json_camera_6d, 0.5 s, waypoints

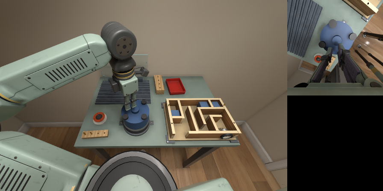R -59 30 455, 0 66 75, 51 65 -57, 16. Base. Head -14 49. Camera 543, 0 -66 -75
{"arm": {"position": [-0.059, 0.030, 0.455], "rotation": [0.862, -0.385, 0.331, 0.507, 0.648, -0.568], "gripper": 0.016}, "base": [0.000, 0.000, 0.000], "head": [-0.240, 0.850]}

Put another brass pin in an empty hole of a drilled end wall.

{"arm": {"position": [-0.219, 0.104, 0.462], "rotation": [0.862, -0.379, 0.337, 0.507, 0.648, -0.569], "gripper": 0.016}, "base": [0.000, 0.000, 0.000], "head": [-0.239, 0.850]}
